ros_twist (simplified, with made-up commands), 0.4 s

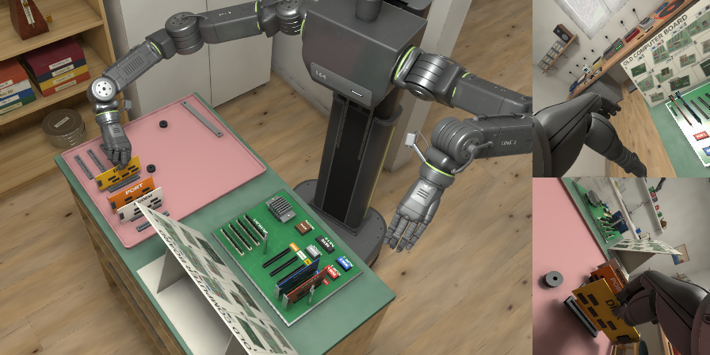R 623 -367 87, 37 9 -92, 20 96 18, 0, tips 12 36 103, 20 43 105, 6 44 105, -8 34 50, -18 33 45. L 501 363 340, 0 0 -100, -100 0 0, 81, tips 13 10 103, 18 -89 104, 3 -90 105, -11 -90 102, -24 -88 86. Base. Camera 1150 473 1202, -52 -35 -78, -61 79 4

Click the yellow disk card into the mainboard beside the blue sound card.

right_twist: {linear: {x: -0.038, y: 0.143, z: 0.111}, angular: {x: 0.00, y: 0.00, z: 0.00}}
right_gripper: {position: 0.000}
right_thumb: {thumb_x: 0.000, thumb_y: 0.000, thumb_z: 0.000}
right_index: {index_x: 0.000, index_y: 0.000, index_z: 0.000}
right_middle: {middle_x: 0.000, middle_y: 0.000, middle_z: 0.000}
right_ring: {ring_x: 0.000, ring_y: 0.001, ring_z: -0.004}
right_little: {little_x: 0.000, little_y: 0.001, little_z: -0.002}
left_twist: {linear: {x: 0.000, y: 0.000, z: 0.000}, angular: {x: 0.00, y: 0.00, z: 0.00}}
left_gripper: {position: 0.081}
left_thumb: {thumb_x: 0.000, thumb_y: 0.000, thumb_z: 0.000}
left_index: {index_x: 0.000, index_y: 0.000, index_z: 0.000}
left_middle: {middle_x: 0.000, middle_y: 0.000, middle_z: 0.000}
left_ring: {ring_x: 0.000, ring_y: 0.000, ring_z: 0.000}
left_little: {little_x: 0.000, little_y: 0.000, little_z: 0.000}
cmd_vel: {linear: {x: 0.000, y: 0.000}, angular: {z: 0.000}}
